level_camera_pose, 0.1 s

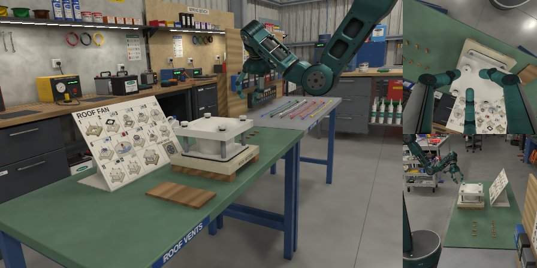R 176 164 1123, -17 97 19, -66 3 -75, 42, tips 0 -29 152, 25 15 152, -25 15 152. Base. Camera 1233, -2 26 97, 100 6 0
R544541531483597519434503425042t500500500i500500500m500500500 B500500500

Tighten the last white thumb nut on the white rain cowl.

done
